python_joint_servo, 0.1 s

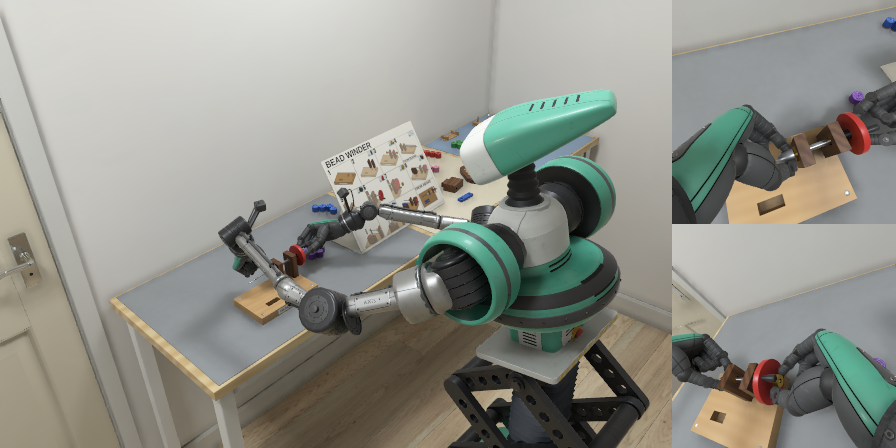R joints 59 8 -45 68 58 -39 57, 660 127 877, -5 89 -45, 99 0 -13, 8, tips 15 30 124, 16 63 125, 7 43 67, -10 40 60, -21 40 54. L joints 69 32 -30 59 66 -84 21, 657 248 878, -30 -50 -81, -94 0 34, 3, tips 16 -34 124, 16 -58 126, 7 -45 63, -10 -43 55, -22 -42 51. Torso joints 194. Base. Camera -470 1009 1773, 65 -58 -50, -69 -72 -6
right.servo_j([1.034, 0.135, -0.794, 1.186, 1.008, -0.679, 0.990])
right.gripper.move(0.008)
right.move_thumb(0.015, 0.030, 0.124)
right.move_index(0.016, 0.063, 0.125)
right.move_middle(0.007, 0.043, 0.067)
right.move_ring(-0.010, 0.040, 0.060)
right.move_little(-0.021, 0.040, 0.054)
left.servo_j([1.197, 0.565, -0.516, 1.029, 1.149, -1.462, 0.373])
left.gripper.move(0.003)
left.move_thumb(0.016, -0.034, 0.124)
left.move_index(0.016, -0.058, 0.126)
left.move_middle(0.007, -0.045, 0.063)
left.move_ring(-0.010, -0.043, 0.055)
left.move_little(-0.022, -0.042, 0.051)
torso.move(0.194)
base.move(0.000, 0.000, 0.000)

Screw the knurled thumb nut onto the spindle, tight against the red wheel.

right.servo_j([0.935, 0.204, -0.885, 1.269, 0.957, -0.232, 0.712])
right.gripper.move(0.000)
right.move_thumb(0.016, 0.039, 0.122)
right.move_index(0.017, 0.057, 0.124)
right.move_middle(0.007, 0.043, 0.070)
right.move_ring(-0.010, 0.041, 0.063)
right.move_little(-0.021, 0.039, 0.057)
left.servo_j([1.198, 0.564, -0.516, 1.026, 1.149, -1.461, 0.371])
left.gripper.move(0.000)
left.move_thumb(0.018, -0.054, 0.116)
left.move_index(0.019, -0.037, 0.118)
left.move_little(-0.021, -0.042, 0.051)
